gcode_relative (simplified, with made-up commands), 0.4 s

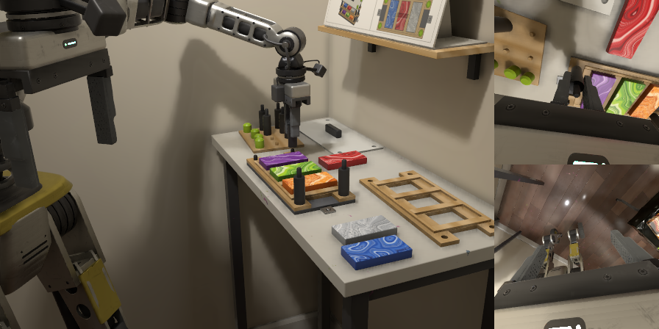R 348 -205 295, 0 0 -100, 0 -100 0, 110. L 344 550 76, 0 0 -100, 65 -76 0, 21. Base. Camera 701 -591 465, -36 86 -37, 93 37 -5

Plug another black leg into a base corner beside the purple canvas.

T2 G91 G1 X0.2 Y0.3 Z-7.8 A0.5 B-0.4 C-0.5 S12.5
